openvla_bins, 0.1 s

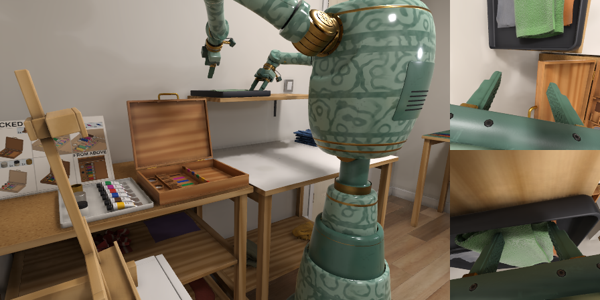R 166 -321 1483, -52 85 -6, 53 27 -80, 66. L -73 -364 1237, -21 49 84, 19 87 -46, 70. Base. Camera 397, 0 -97 -23

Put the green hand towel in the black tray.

128 128 128 130 127 130 155 128 128 128 128 128 128 163 128 128 128
